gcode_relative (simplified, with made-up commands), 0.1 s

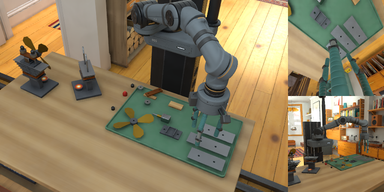R 521 342 110, 1 -1 -100, -100 4 -1, 81. Base. Camera 1233 449 899, -67 -32 -67, -45 89 3

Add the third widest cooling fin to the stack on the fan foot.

G91 G1 X2.9 Y11.7 Z-16.6 A0.0 B0.0 C0.9 S81.5
